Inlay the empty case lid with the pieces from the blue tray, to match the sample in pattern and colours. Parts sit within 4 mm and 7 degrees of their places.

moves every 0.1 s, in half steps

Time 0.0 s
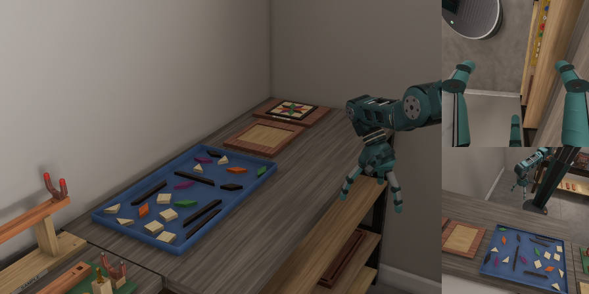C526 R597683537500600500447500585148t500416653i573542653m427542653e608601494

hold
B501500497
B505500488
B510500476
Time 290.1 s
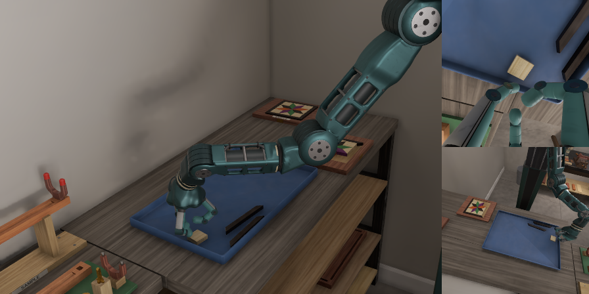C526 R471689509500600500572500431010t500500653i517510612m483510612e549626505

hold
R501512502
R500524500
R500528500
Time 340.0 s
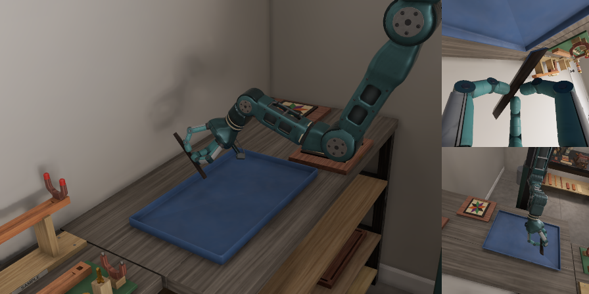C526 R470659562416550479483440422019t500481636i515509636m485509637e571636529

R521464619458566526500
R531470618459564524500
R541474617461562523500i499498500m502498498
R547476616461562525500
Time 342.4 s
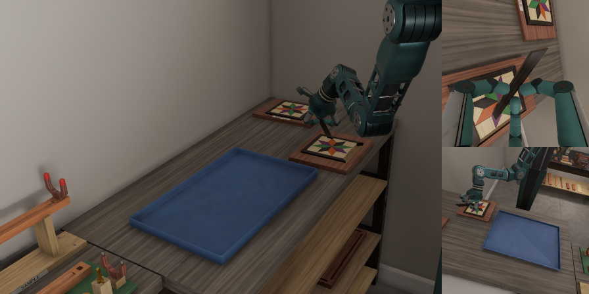C526 R582673649514578561594470517019t500480636i515508636m485508636e597633552

R588546452457570533500
R579540449457568533500
R564536447459562532500
R551530451462556529500
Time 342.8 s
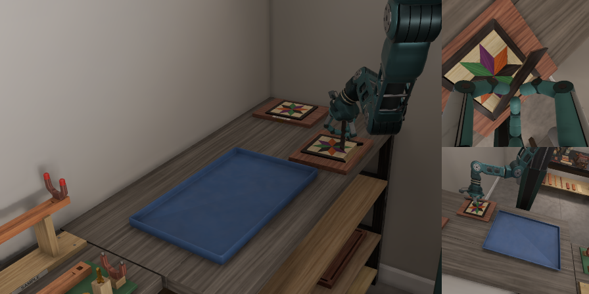C526 R601684637513597522595495469019t500480636i515508636m485508636e604633553

R536526457469546523500
R523524464474534520500
R512522478484520511500
R505518488493510504500
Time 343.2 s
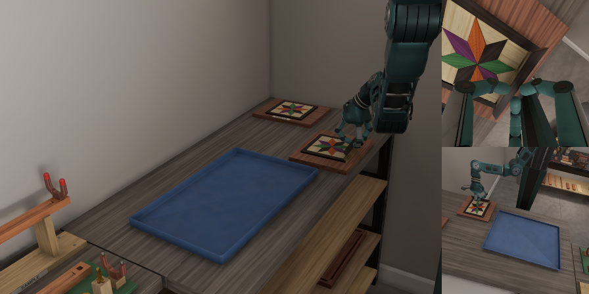C526 R607690629501600501584500445019t500480636i515508636m485508636e608632553

R501512496
hold
R500500500
hold
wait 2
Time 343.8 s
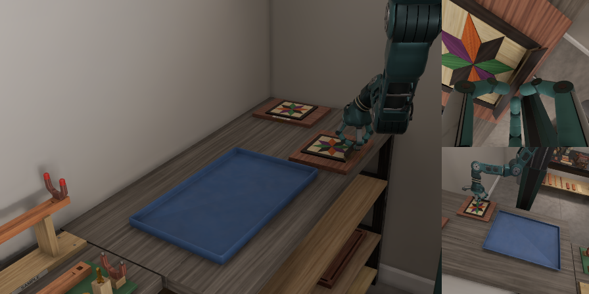C526 R607691628501600500583499444019t500480636i515508636m485508636e608632553

hold
R497508497499500502500
R496516495497500505500
R499514496497500505500
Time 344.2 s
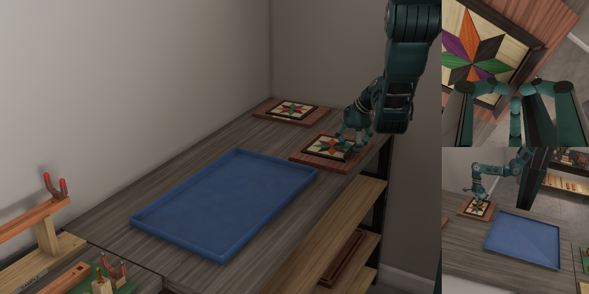C526 R606693627499600499583500444019t500480636i515508636m485508636e609632553

R500508500
R500506500
R500504500
R498504501
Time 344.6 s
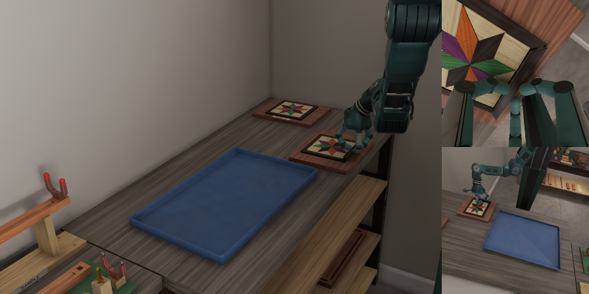C526 R607694627498600499583501444019t500480636i515508636m485508636e609632553

R498502501502500499500
R498502501504500499500
R499504498505500496500
hold
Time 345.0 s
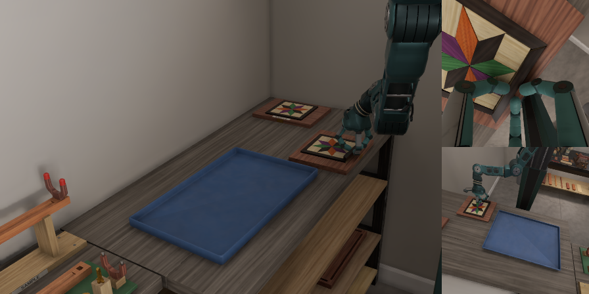C526 R606695627500600501583501444019t500480636i514508635m485508636e609633552

R497502497
R498504499498500501500
R498504499497500503500
R499506498495500504500
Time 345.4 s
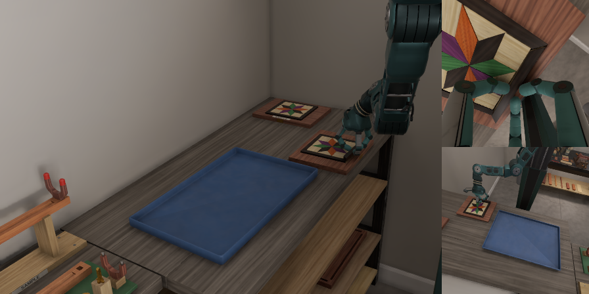C526 R606695627499600501583501444019t500480636i514508635m486508635e609633552

hold
hold
R499504498i499499501m501499500
hold
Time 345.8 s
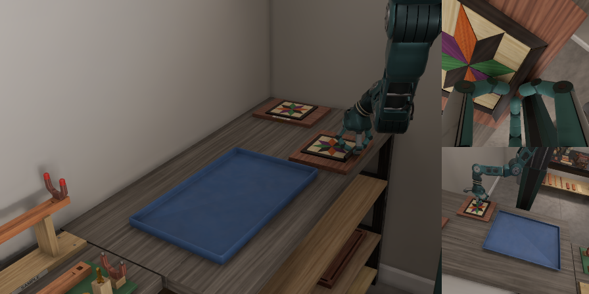C526 R607695627498600499583501444019t500480636i514508635m486508635e609632553

hold
R499500498
R499496498
R499490498
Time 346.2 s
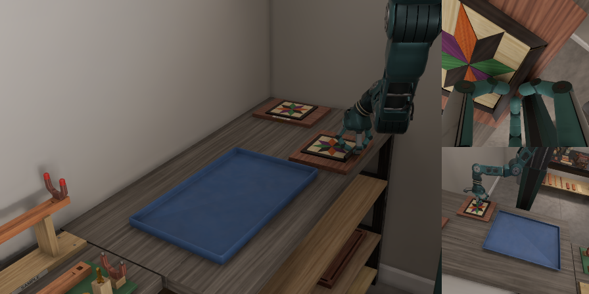C526 R606695627498600499583501444018t500480637i514508636m486508636e609632553

R500484500
R500488500
hold
hold
hold
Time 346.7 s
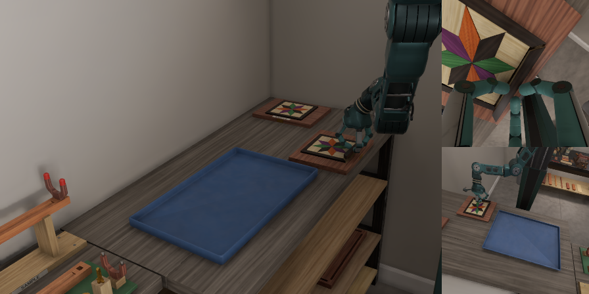C526 R606693627498600499583501444018t500480637i514508636m486508636e609632553

R500490500
R500482500
hold
R501498502
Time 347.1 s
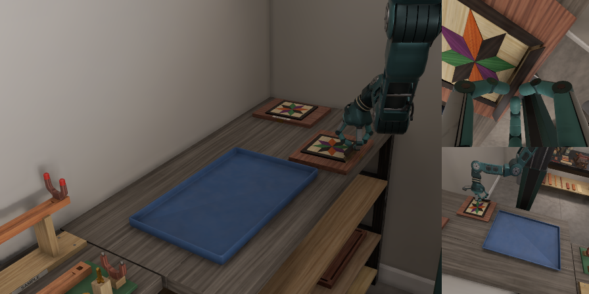C526 R606691627498600499583501444018t500480637i514508636m486508636e609632553

hold
hold
hold
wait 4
R501508502507502496500
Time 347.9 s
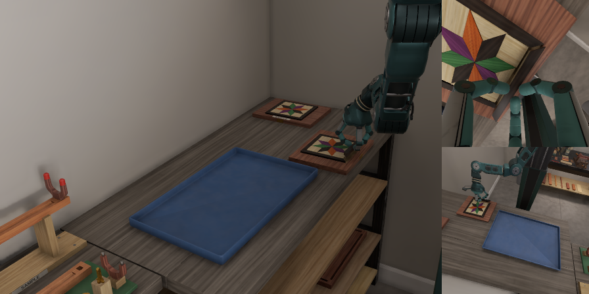C526 R607691627498600499583501444018t500480637i514508636m486508636e609632553

R501514502512504492500i499499499m500498500
R500514500509502493500m500498500
R500508500m500498500
R500508500m500498499
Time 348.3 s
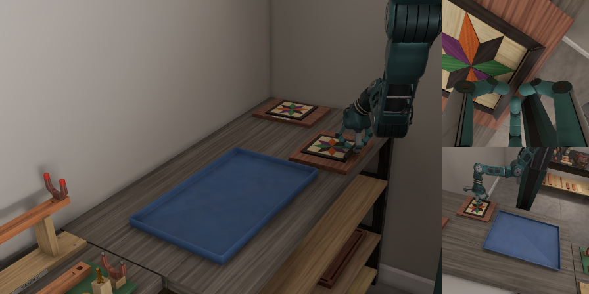C526 R607693628502600505582501443018t500480637i514508636m486508636e608634550

R500508500
hold
R498502499
R498502499497500503500
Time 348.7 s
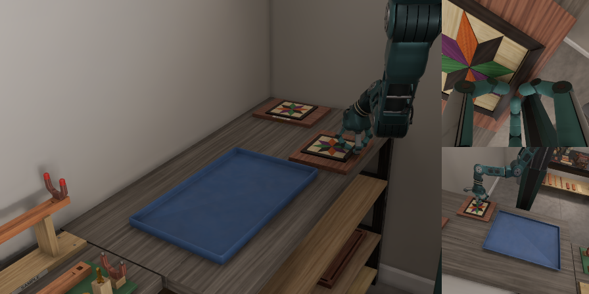C526 R607695628502600505582501443018t500480637i514508636m486508636e608634550

R499504498495500504500
R502504501495500504500
R503502503498500501500
R501502502503500497500
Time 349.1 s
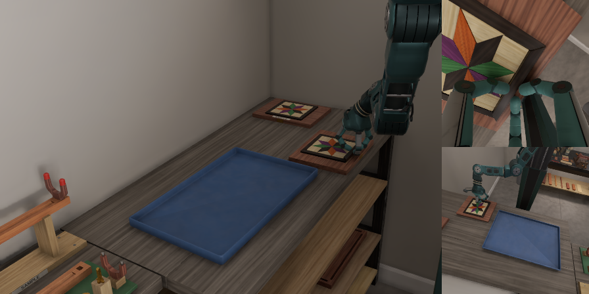C526 R607695628500600502582501443018t500480637i514508636m486508636e608633552

R499502498505500496500
R499502498
R501504498502500499500
hold
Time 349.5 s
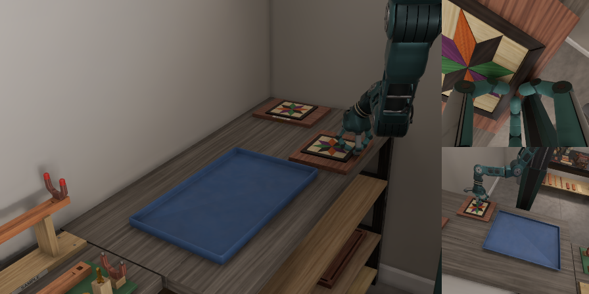C526 R607696628502600504582501443018t500480636i514508636m486508636e608634551

hold
hold
Rt500501500i500499500m500499500
R499502498t500500501
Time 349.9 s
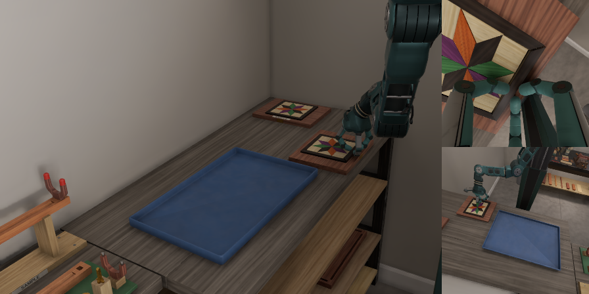C526 R607696628502600505582501443018t500480636i514508636m486508636e608634550

Rt500499500i501501500m499501500
Rt500498500i502501500m498501500
Rt500497500i503502500m497502500
Ri502501500
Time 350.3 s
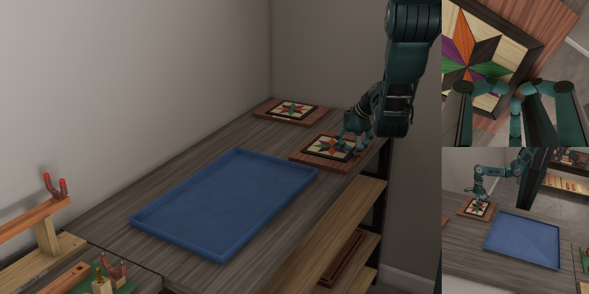C526 R607696627502600505582501443023t500479636i516509636m484509636e608634550

Rt500497501
hold
R500498500
R500496500t500498501
R501488502
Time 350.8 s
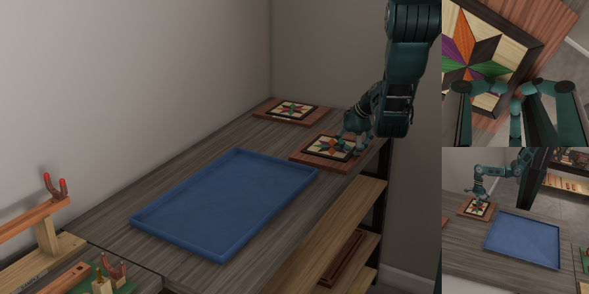C526 R607696627502600504582501443025t500477636i516509636m483510636e608634550

R500476500t500502500i502501500m499500500
R500466500
R500466500
R500472500t500501500
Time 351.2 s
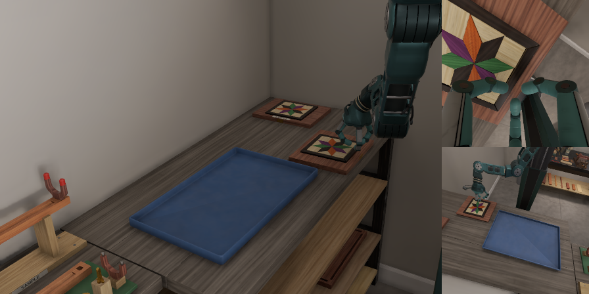C526 R607690627502600505582501443026t500478636i518510636m482510636e608634550

hold
hold
hold
Rt500495500i505503500m495503500
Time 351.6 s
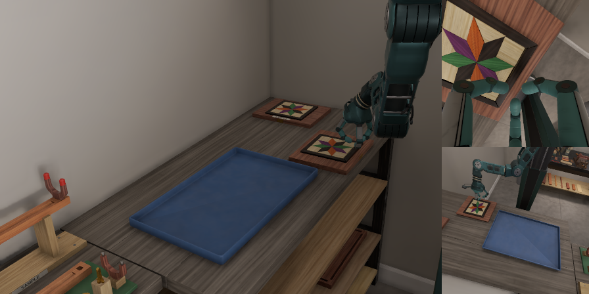C526 R607688627502600504582501443026t500478636i518510636m482511636e608634550

Rt500489500i510506500m490506500
Rt500487505i514508508m486508508
Rt500483514i514508514m486508514
Rt500483515i516509515m484509515
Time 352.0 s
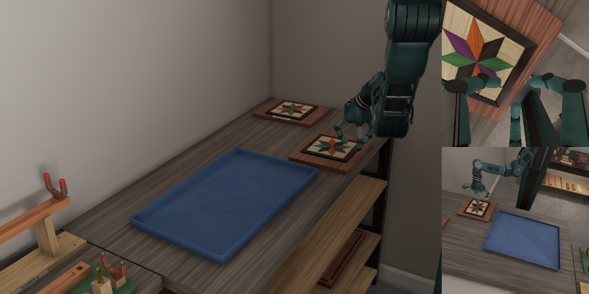C526 R607688627502600504582501443056t500464643i532518644m468518644e608634550

Rt500482510i516509509m484509509
Rt500485503i516509503m484509503
Rt500484500i516509500m484509500
Rt500481500i516509500m484509500
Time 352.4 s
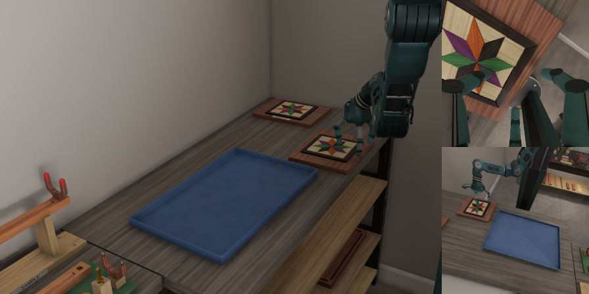C526 R607688627502600504582501443100t500443653i551529652m449529653e608634550

Rt500484500i516509500m484509500
R501494502502500501500t500480500i516509500m484509500
R501484502504500505500t500487501i512507500m488507500
R501472502508500514500t500492500
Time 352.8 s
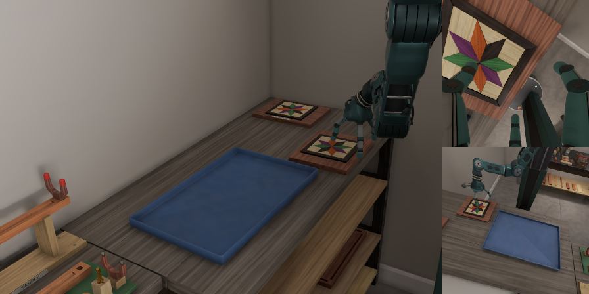C526 R607686628499600506582505443148t500418653i572541653m428541653e608634550

R501462504513500523500t500495499
R505450503517500533500t500497499
R508442498519498538500t500499500
R509444493519496538500t500501500
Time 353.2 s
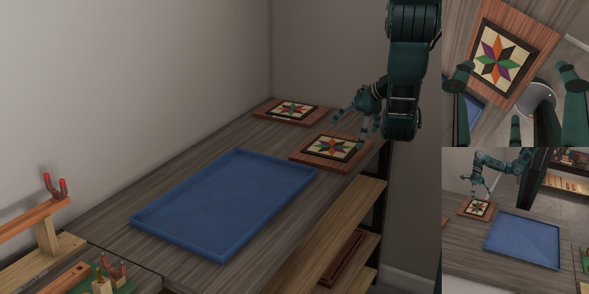C526 R607676628479596518579528446148t500415652i573542653m427542653e612635547

R507452494517498533500t500501500
R506462492515498525500
R504474493511498518500
R501486496505500511500
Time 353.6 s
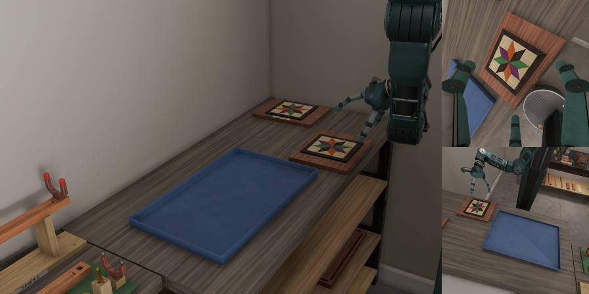C526 R608667627459587528572549452148t500416652i573542653m427542653e616636544

hold
R500498500
R500500500
hold
R500504500
R500518500e500516500
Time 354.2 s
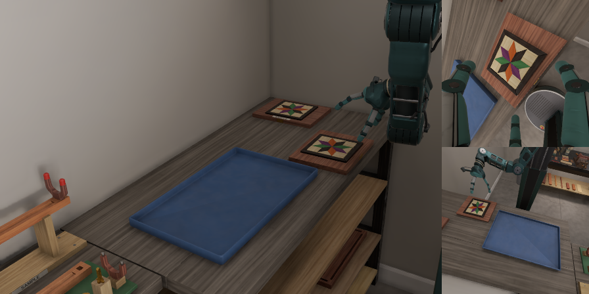C526 R608667627459587528572550451148t500416652i573542653m427542653e616636543

R500534500e500534500
R500548500e500544500
R500552500e500544500
R500550500e500544500
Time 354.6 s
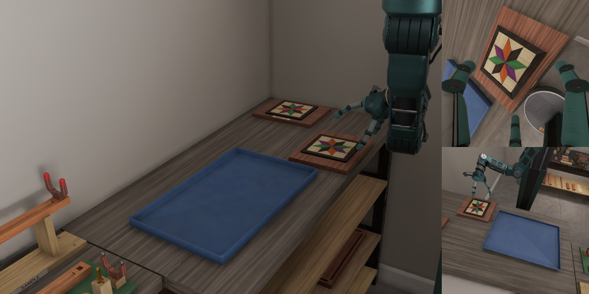C526 R608676627459587528572550451148t500416652i573542653m427542653e616644543

R499542498e500544500
R500530500e501542502
R500514500e501526502
hold
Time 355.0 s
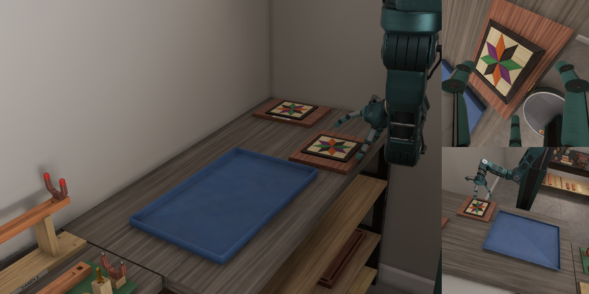C526 R608683627459587528572550451148t500416652i573542653m427542653e616652543

hold
hold
hold
R499516498
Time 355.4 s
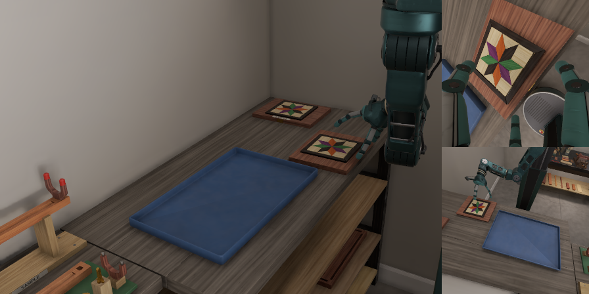C526 R608683627459587528572550451148t500416652i573542653m427542653e616652544

R499532498500498500500
R500542500
R500538500
R500526500
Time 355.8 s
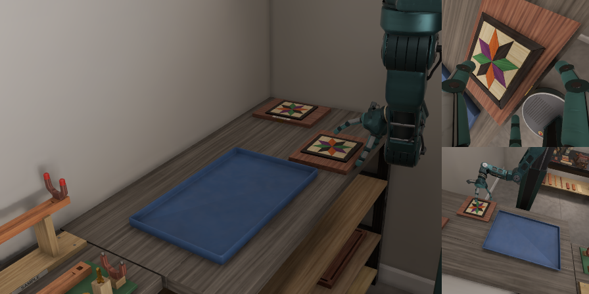C526 R608690627458587528572550452148t500416652i573542653m427542653e616652543

R498514501
R491506505
R482502511
R472500520
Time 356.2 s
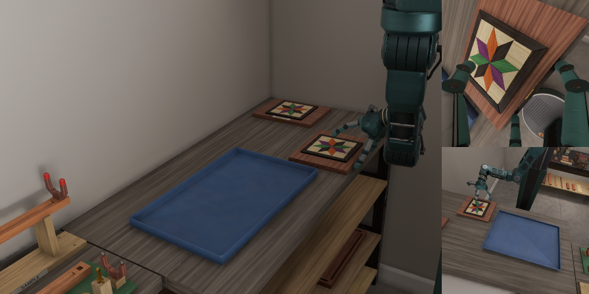C526 R606692628458587528572550452148t500416652i573542653m427542653e615652544

R466498526
R453500534
R446500538
R442498539
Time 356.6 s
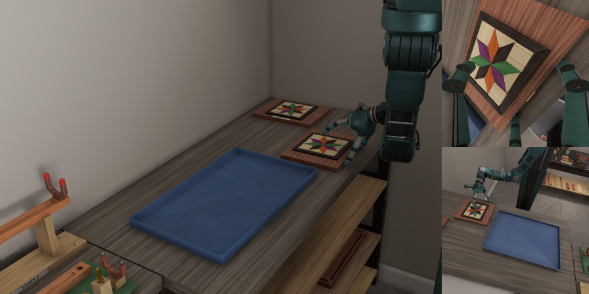C526 R598692634459587527572550452148t500416652i574543652m426543652e613651548

R442498539
R444498538
R446500538m502499500
R446500538i498499501
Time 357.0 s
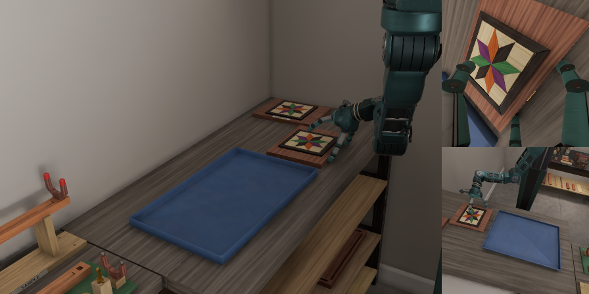C526 R586692642459587527572550452148t500416652i574543652m426543652e609648554

R444500538
R444498538
R444498538m502499501
R444500538i497498501
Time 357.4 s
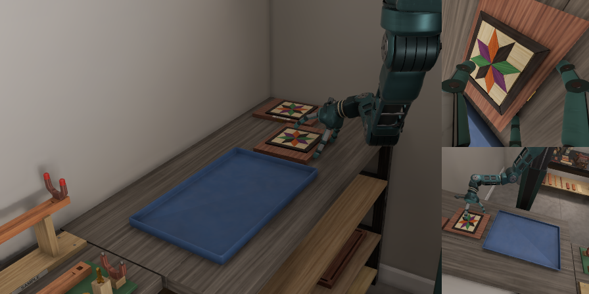C526 R575692650459587527572550452148t500416652i574543652m426542652e605644561

R444500538
R446498538
R448498537m503498502
R453500532
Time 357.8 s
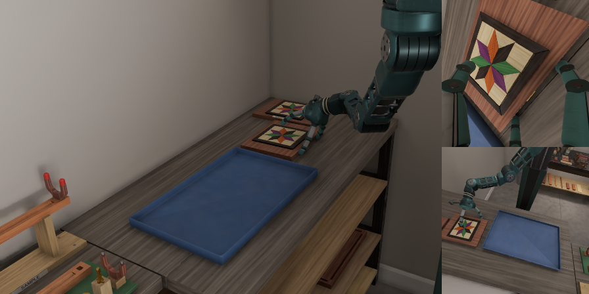C526 R565692657459587527572550452148t500416652i573542652m426543652e600637570

R459500526
R472500520
R481500514
R493498504m503498501
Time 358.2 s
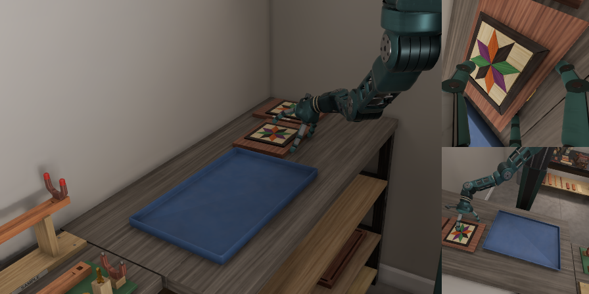C526 R558692663459587527572550452148t500416652i573542652m427542653e597630576

R502492499
R503478497
R504464499i501500500
R501460498
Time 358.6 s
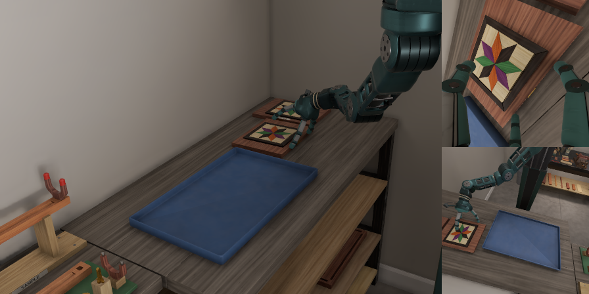C526 R557687663459587528572550452148t500416652i571541653m429541653e597633574

R502466499m498501499
R500480500
hold
hold
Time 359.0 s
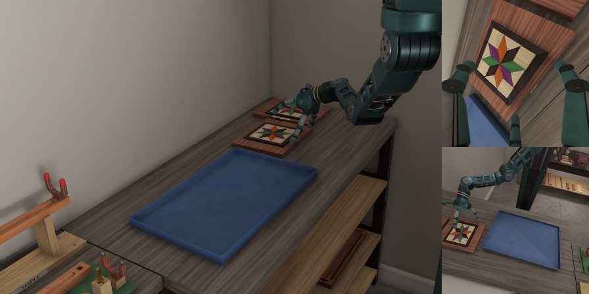C526 R558683663459587528572550452148t500416652i573542653m428542653e597634573

hold
R487496491502496499500
R474494482502492499500
R461494471502488499500
